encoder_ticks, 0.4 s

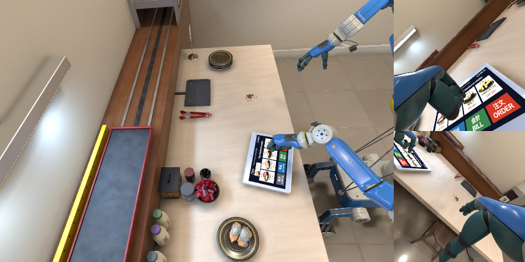R joints -52 99 52 139 70 -56 53, 409 -332 165, 0 0 -100, 100 0 0, 96, tips 15 -12 123, 21 106 124, 4 106 125. L joints 49 42 -52 104 22 -66 58, 645 72 57, 25 -5 -97, -95 17 -26, 0, tips 21 -44 80, 17 -48 125, 6 -44 75. Torso joints 467. Base. Camera 884 637 934, 9 -61 -79, -100 -3 -9
1452,3173,2642,3631,2846,1408,2648,96,15,-12,123,21,106,124,4,106,125,2603,2524,1456,3234,2297,1296,2711,0,21,-44,80,17,-48,125,6,-44,75,467,0,0,2048

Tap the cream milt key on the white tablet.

1452,3173,2642,3631,2846,1408,2648,96,15,-12,123,21,106,124,4,106,125,2584,2516,1448,3212,2275,1324,2713,0,21,-44,80,17,-48,124,6,-44,75,467,0,0,2048
